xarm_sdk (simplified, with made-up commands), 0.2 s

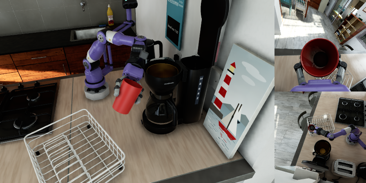R 427 -273 314, 31 -87 -38, -74 -47 49, 63. Camera 712 -659 688, -43 68 -59, 86 51 -4
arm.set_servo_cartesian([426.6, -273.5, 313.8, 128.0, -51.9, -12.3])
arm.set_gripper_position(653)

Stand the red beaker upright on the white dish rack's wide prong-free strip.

arm.set_servo_cartesian([407.6, -301.3, 286.3, 139.3, -54.5, -27.7])
arm.set_gripper_position(605)
